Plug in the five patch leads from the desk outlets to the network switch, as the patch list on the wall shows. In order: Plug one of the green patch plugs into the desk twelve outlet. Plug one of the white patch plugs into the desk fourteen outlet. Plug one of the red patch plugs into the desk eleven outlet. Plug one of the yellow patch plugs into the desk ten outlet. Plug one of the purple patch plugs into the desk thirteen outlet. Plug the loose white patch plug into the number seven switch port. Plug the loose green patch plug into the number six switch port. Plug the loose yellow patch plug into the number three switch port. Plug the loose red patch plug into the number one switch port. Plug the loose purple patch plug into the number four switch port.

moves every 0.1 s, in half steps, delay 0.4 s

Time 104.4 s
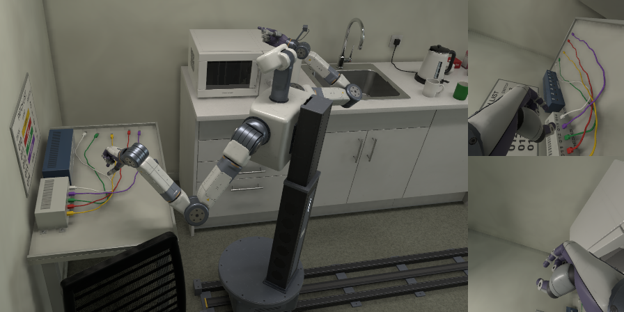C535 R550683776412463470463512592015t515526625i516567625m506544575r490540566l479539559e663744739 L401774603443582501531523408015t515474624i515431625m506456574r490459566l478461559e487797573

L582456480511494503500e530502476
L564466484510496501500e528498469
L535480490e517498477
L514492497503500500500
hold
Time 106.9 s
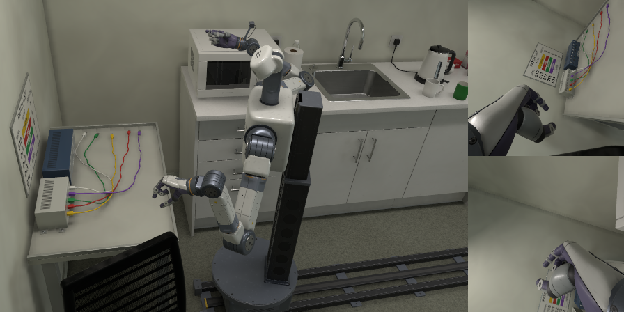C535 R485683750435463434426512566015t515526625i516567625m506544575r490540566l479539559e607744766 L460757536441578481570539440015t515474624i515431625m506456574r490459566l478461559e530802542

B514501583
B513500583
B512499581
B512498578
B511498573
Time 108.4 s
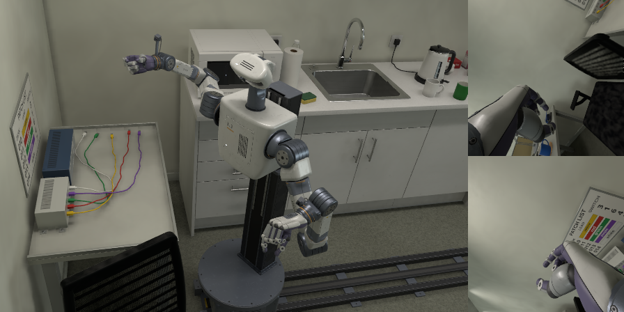C535 R416683655503463407401512492015t515526625i516567625m506544575r490540566l479539559e487744753 L553757489473578444592539510015t515474624i515431625m506456574r490459566l478461559e599802544

hold
hold
hold
hold
hold
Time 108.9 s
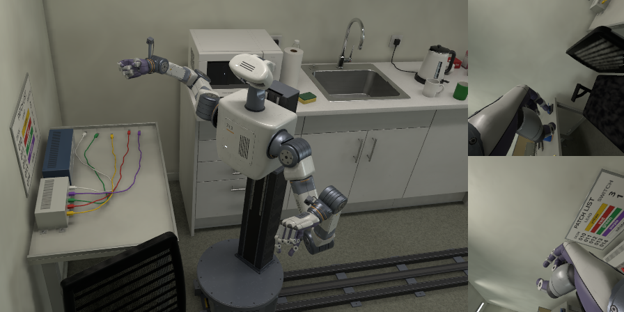C535 R414683646509463408402512486015t515526625i516567625m506544575r490540566l479539559e477744747 L562757490477578443591539516015t515474624i515431625m506456574r490459566l478461559e605802548

hold
hold
Re510486504
Re518472507
R497492494500498500500
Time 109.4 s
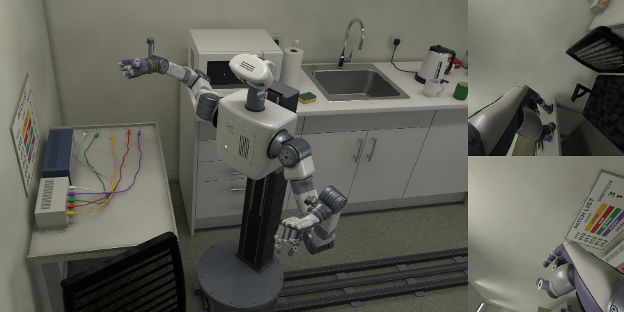C535 R414683646509463408402512486015t515526625i516567625m506544575r490540566l479539559e477744747 L562757490477578443591539516015t515474624i515431625m506456574r490459566l478461559e605802548

R491474483496494499500
R481454468490490499500
R471434449484484496500
R466420441479478493500
R464418439474476489500
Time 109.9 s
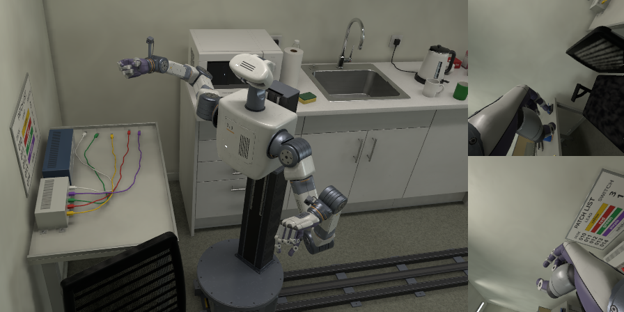C535 R414682645510463408402512485015t515526625i516567625m506544575r490540566l479539559e478740748 L562757490477578443591539516015t515474624i515431625m506456574r490459566l478461559e605802548

R461424445469478486500
R463432455467480485500
R464440468467482485500
R464446479467484485500
R460452489466484483500
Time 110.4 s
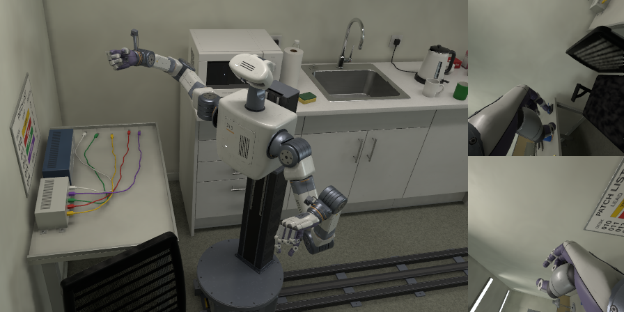C535 R407664633522447418407513467015t515526625i516567625m506544575r490540566l479539559e458730742 L562757490477578443591539516015t515474624i515431625m506456574r490459566l478461559e605802548

R459456496466486483500
R458458503464488482500
R456464510466488480500
R455468517466488480500
R451472524466490480500
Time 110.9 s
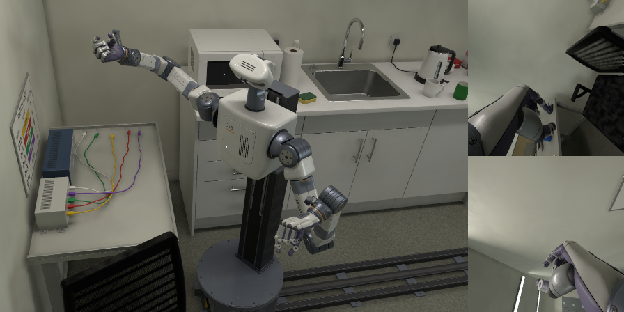C535 R399650627524426437414513451015t515526625i516567625m506544575r490540566l479539559e441723732 L562757490477578443591539516015t515474624i515431625m506456574r490459566l478461559e605802548

R449476529466492480500
R449480534466492480500
R449484537464492482500
R447490543464494482500
R445496547464494482500
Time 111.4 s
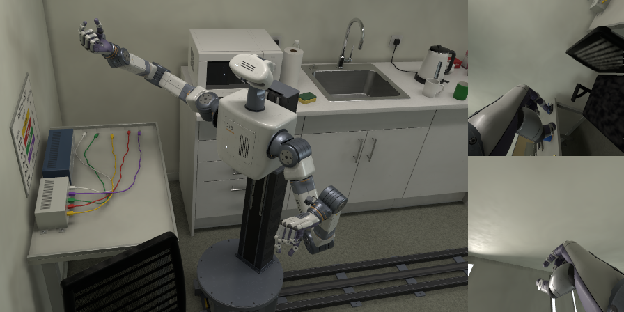C535 R387640631516408465422510439015t515526625i516567625m506544575r490540566l479539559e431727722 L562757490477578443591539516015t515474624i515431625m506456574r490459566l478461559e605802548

R444500551464494482500
R444504554464494482500
R442510556464496479500
R442516558466496480500
R443520561463496481500
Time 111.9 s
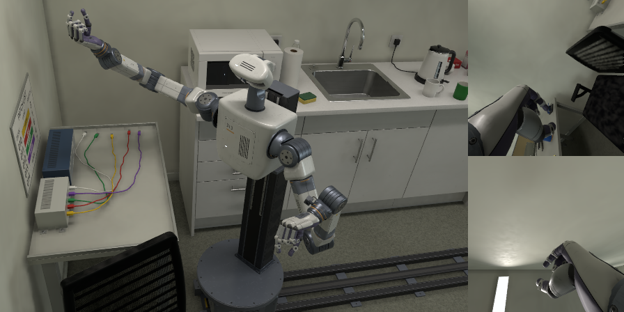C535 R372636643500400498427502431015t515526625i516567625m506544575r490540566l479539559e426732716 L562757490477578443591539516015t515474624i515431625m506456574r490459566l478461559e605802548

R443526564464496482500
R443532564463498481500
R444538566463498481500
R444542566463498481500
R450542563467500485500
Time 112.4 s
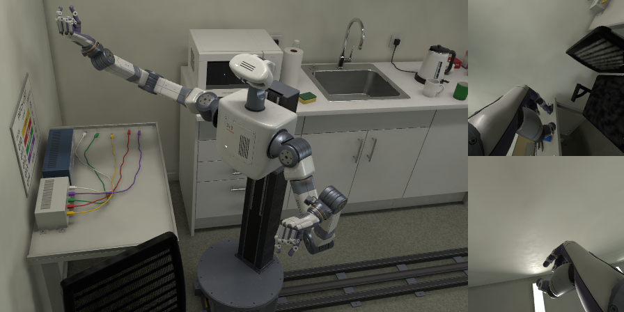C535 R357639659484405528430492430015t515526625i516567625m506544575r490540566l479539559e424733714 L562757490477578443591539516015t515474624i515431625m506456574r490459566l478461559e605802548

R461538551473500487500
R476526533482500490500
R489512514
hold
hold
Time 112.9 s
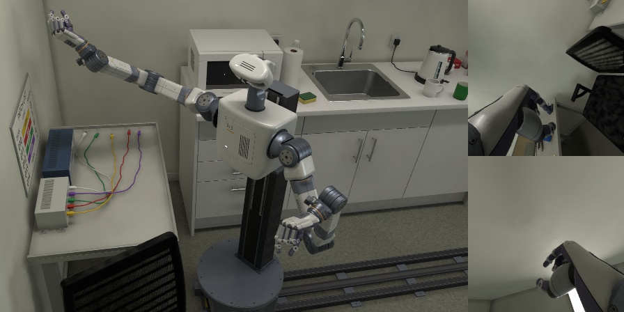C535 R344649675471419551429483432015t515526625i516567625m506544575r490540566l479539559e425733715 L562757490477578443591539516015t515474624i515431625m506456574r490459566l478461559e605802548

hold
R490512513493500496500
R479528527484500493500
R465546547474500489500
R457562558467500485500
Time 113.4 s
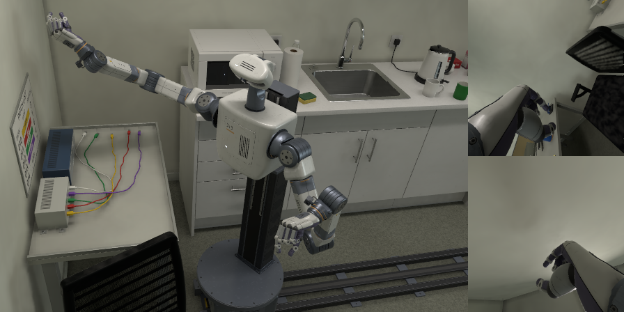C535 R340652679467425558428480434015t515526625i516567625m506544575r490540566l479539559e425733716 L562757490477578443591539516015t515474624i515431625m506456574r490459566l478461559e605802548

R455572565464502482500
R457578564463502481500
R461580563464502482500
R464584560464504482500
R467588557464504482500
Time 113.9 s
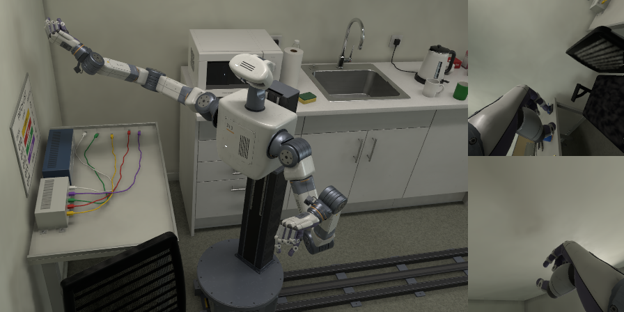C535 R333663690462440570426474438015t515526625i516567625m506544575r490540566l479539559e427732718 L562757490477578443591539516015t515474624i515431625m506456574r490459566l478461559e605802548

R469592554464504482500
R472594551466504483500
R476596550466504483500e504496507
R481598545466506483500
R483598543466506483500
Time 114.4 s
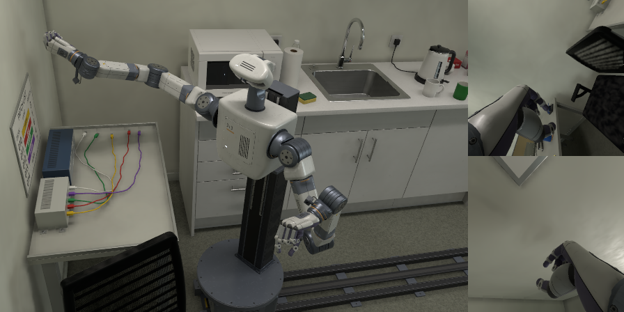C535 R323685705457471585420469449015t515526625i516567625m506544575r490540566l479539559e429728721 L562757490477578443591539516015t515474624i515431625m506456574r490459566l478461559e605802548

R486602540467506485500
R490604538467506485500
R493606535469508483500
R496606533467508482500
R500606528469508483500
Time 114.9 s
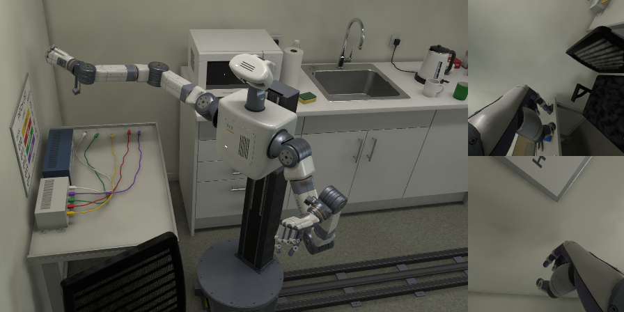C535 R319708716458499591414467460015t515526625i516567625m506544575r490540566l479539559e431727722 L562757490477578443591539516015t515474624i515431625m506456574r490459566l478461559e605802548

R503606525469508483500
R507608524469508483500
R510608521469508483500
R514608517470510485500
R516608513470510485500
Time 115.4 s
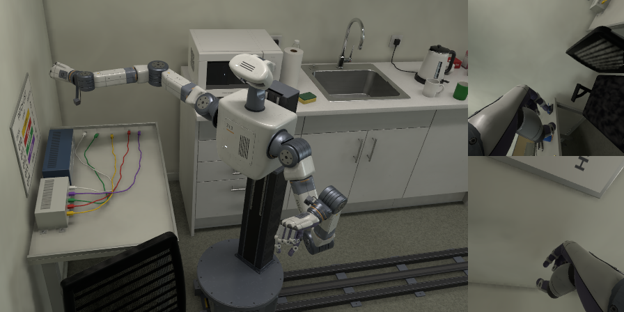C535 R318738726467532589407471476015t515526625i516567625m506544575r490540566l479539559e432726723 L562757490477578443591539516015t515474624i515431625m506456574r490459566l478461559e605802548

R518608510470510485500
R523608508472510483500
R526608505472512483500
R528606503470512482500
R533606501470512482500
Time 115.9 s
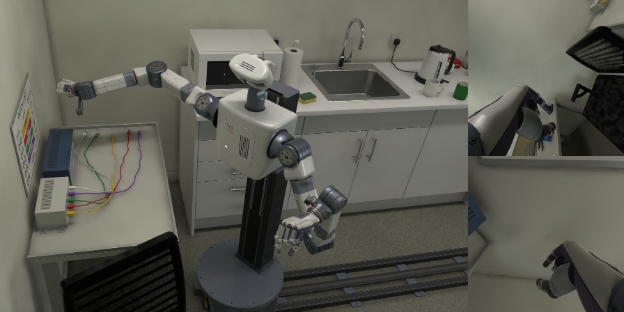C535 R321767730480558579403480490015t515526625i516567625m506544575r490540566l479539559e431727723 L562757490477578443591539516015t515474624i515431625m506456574r490459566l478461559e605802548

R535600498473510485500
R530584496477510486500
R524562496483508489500
R513534498
hold
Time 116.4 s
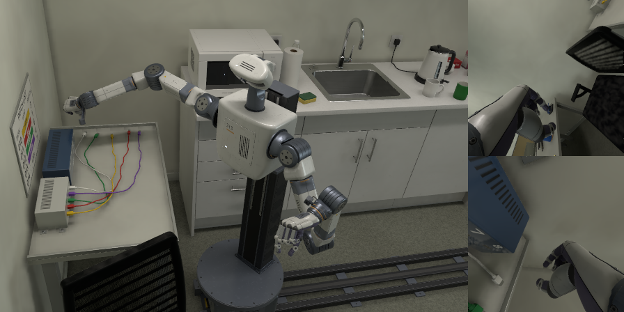C535 R329794730497577563400493503015t515526625i516567625m506544575r490540566l479539559e430730721 L562757490477578443591539516015t515474624i515431625m506456574r490459566l478461559e605802548

hold
hold
hold
R500514506
R502530513
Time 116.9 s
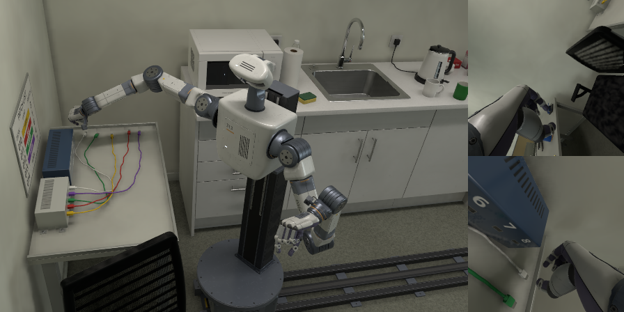C535 R333806729504583556400500508015t515526625i516567625m506544575r490540566l479539559e429732721 L562757490477578443591539516015t515474624i515431625m506456574r490459566l478461559e605802548

R502546516
R502552516
R500546511
R500534506
R501518501
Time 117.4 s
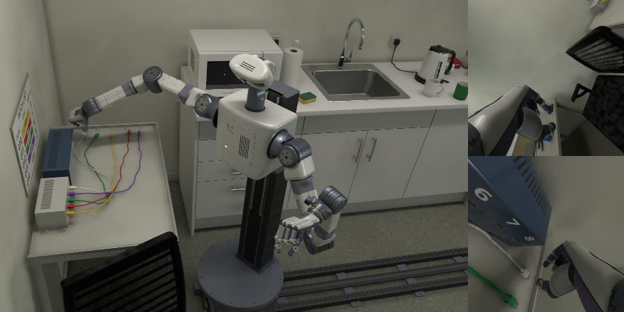C535 R333808730504583556400500508015t515526625i516567625m506544575r490540566l479539559e429733720 L562757490477578443591539516015t515474624i515431625m506456574r490459566l478461559e605802548

hold
hold
hold
hold
hold
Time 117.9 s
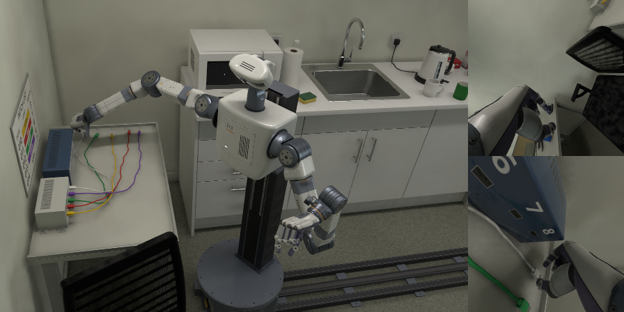C535 R334818733504583556400500508015t515526625i516567625m506544575r490540566l479539559e427738718 L562757490477578443591539516015t515474624i515431625m506456574r490459566l478461559e605802548

hold
hold
hold
hold
Re499498499
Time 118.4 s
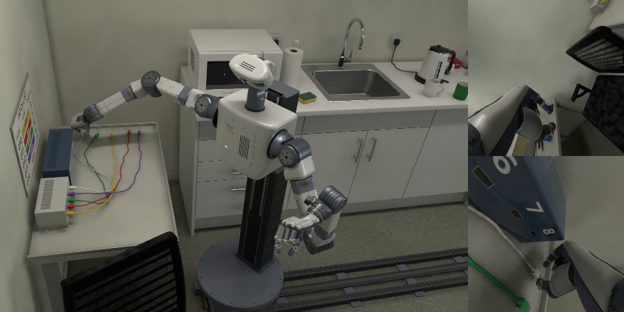C535 R334818733504583556400500508015t515526625i516567625m506544575r490540566l479539559e427738718 L562757490477578443591539516015t515474624i515431625m506456574r490459566l478461559e605802548

hold
hold
Re499502501
R499500501e499500501
Re497498500
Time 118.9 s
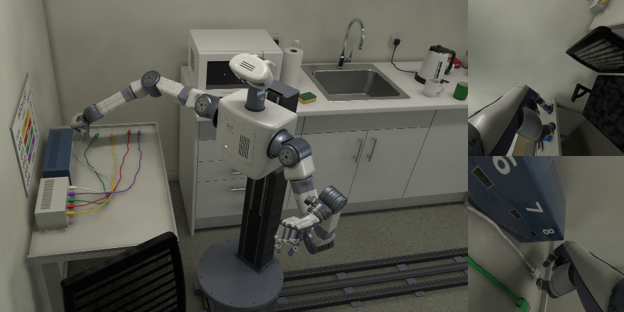C535 R334818733504583556400500508015t515526625i516567625m506544575r490540566l479539559e427737718 L562757490477578443591539516015t515474624i515431625m506456574r490459566l478461559e605801548

Re499498499
Re499498499
hold
hold
hold
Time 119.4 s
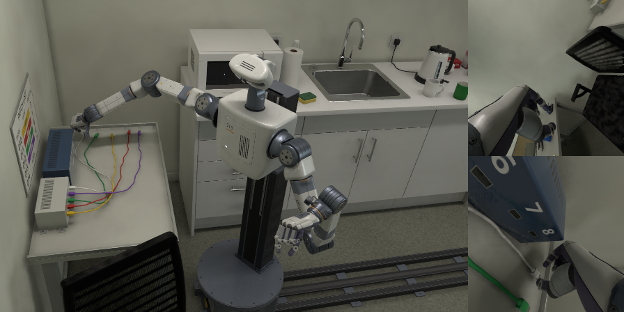C535 R333818733504583556400500508015t515526625i516567625m506544575r490540566l479539559e427737718 L562757490477578443591539516015t515474624i515431625m506456574r490459566l478461559e605801548

R500502500
R500506500499500499500
R500508500
R500510500
R500510500
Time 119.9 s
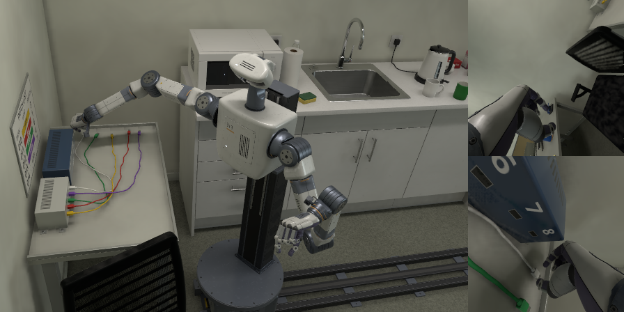C535 R333818733504583556400500508015t515526625i516567625m506544575r490540566l479539559e427737718 L562757490477578443591539516015t515474624i515431625m506456574r490459566l478461559e605801549

R501510501
R501510501
R500510500
R500510500
R501510499
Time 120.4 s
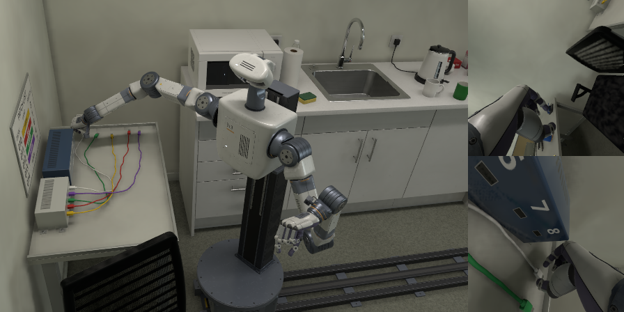C535 R333820733505583555400501508015t515526625i516567625m506544575r490540566l479539559e427738717 L562757490477578443591539516015t515474624i515431625m506456574r490459566l478461559e605801549

R501512499
R500512500
R500500500
hold
Ri500501501
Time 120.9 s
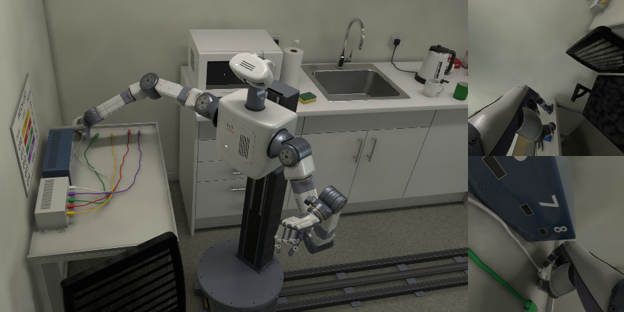C535 R334823733505583555400500508015t515526625i516567625m506544575r490540566l479539559e426739717 L562757490477578443591539516015t515474624i515431625m506456574r490459566l478461559e605801549

hold
hold
Ri499501500
hold
hold
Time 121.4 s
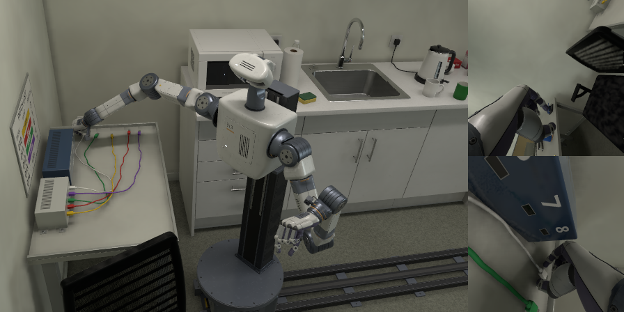C535 R334823733505583555400500508015t515526625i515567625m506544575r490540566l479539559e426740716 L562757490477578443591539516015t515474624i515431625m506456574r490459566l478461559e605801549

hold
Ri500500499e506508503
hold
hold
Re504512504
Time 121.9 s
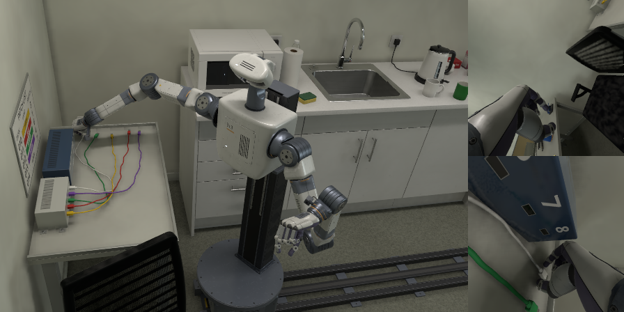C535 R334823733505583555400500508016t515526625i515568626m506544575r490540566l479539559e426740716 L562757490477578443591539516015t515474624i515431625m506456574r490459566l478461559e605801549

R499500501i500500501
Re506514506
Re509512506
Re510520507
hold
